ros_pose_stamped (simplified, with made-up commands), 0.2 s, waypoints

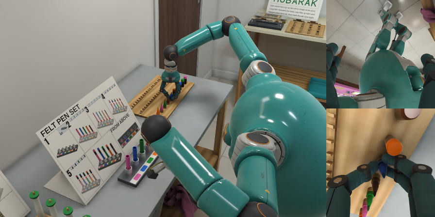R 481 -382 36, -1 0 -100, -98 -21 1, 4, tips 0 -11 144, 12 10 146, -12 10 146. L 248 320 210, -34 -24 -91, 60 -80 -1, 126, tips 0 75 145, 12 -74 147, -12 -74 147. Base. Camera 152 947 888, 22 -80 -56, -96 -27 0
right_pose: {position: {x: 0.4814, y: -0.3825, z: 0.0356}, orientation: {x: 0.777, y: -0.629, z: -0.004, w: 0.001}}
right_gripper: {position: 0.0039}
right_thumb: {thumb_x: 0.0000, thumb_y: -0.0108, thumb_z: 0.1437}
right_index: {index_x: 0.0115, index_y: 0.0099, index_z: 0.1457}
right_middle: {middle_x: -0.0115, middle_y: 0.0105, middle_z: 0.1460}
left_pose: {position: {x: 0.2479, y: 0.3201, z: 0.2103}, orientation: {x: 0.927, y: 0.309, z: -0.203, w: 0.062}}
left_gripper: {position: 0.1261}
left_thumb: {thumb_x: 0.0000, thumb_y: 0.0751, thumb_z: 0.1454}
left_index: {index_x: 0.0115, index_y: -0.0741, index_z: 0.1465}
left_middle: {middle_x: -0.0115, middle_y: -0.0741, middle_z: 0.1465}
base: {forward: 0.0000, left: 0.0000, turn_left: 0.000}

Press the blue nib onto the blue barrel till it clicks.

right_pose: {position: {x: 0.4816, y: -0.3824, z: 0.0357}, orientation: {x: 0.777, y: -0.629, z: -0.004, w: 0.001}}
right_gripper: {position: 0.0000}
right_thumb: {thumb_x: 0.0000, thumb_y: 0.0034, thumb_z: 0.1370}
right_index: {index_x: 0.0115, index_y: -0.0031, index_z: 0.1406}
right_middle: {middle_x: -0.0115, middle_y: -0.0026, middle_z: 0.1399}
left_pose: {position: {x: 0.2480, y: 0.3201, z: 0.2103}, orientation: {x: 0.927, y: 0.309, z: -0.203, w: 0.062}}
